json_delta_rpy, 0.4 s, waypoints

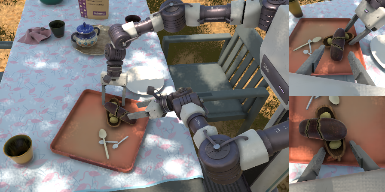R 651 -213 21, 9 49 -87, 98 -19 0, 74. L 572 -112 83, 73 -35 -59, -54 -82 -19, 71. Camera 677 536 883, -14 -66 -73, -99 15 5

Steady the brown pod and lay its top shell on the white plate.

{"right": {"position": {"x": -0.1, "y": 0.2, "z": -0.3}, "grip": 0.50}, "left": {"position": {"x": 31.2, "y": -15.5, "z": -56.2}, "rotation": {"roll": 0.1, "pitch": 0.1, "yaw": 0.5}}}
